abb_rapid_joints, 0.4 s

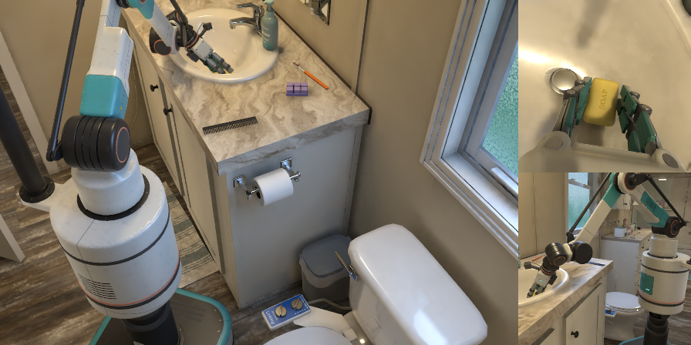R joints -12 60 142 -34 81 -133, 781 14 445, 27 -51 -82, -58 -76 29, 54. Torso joints 133. Camera -706 -687 1604, 65 25 -72, 33 -94 -3
MoveAbsJ [-11.8,59.7,142.4,-34.3,80.7,-133.1], vmax, fine, tool0;
g_MoveTo 54.0;
Set_torso [132.7];

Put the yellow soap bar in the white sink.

MoveAbsJ [-11.7,60.6,143.0,-34.3,80.6,-133.1], vmax, fine, tool0;
g_MoveTo 44.4;
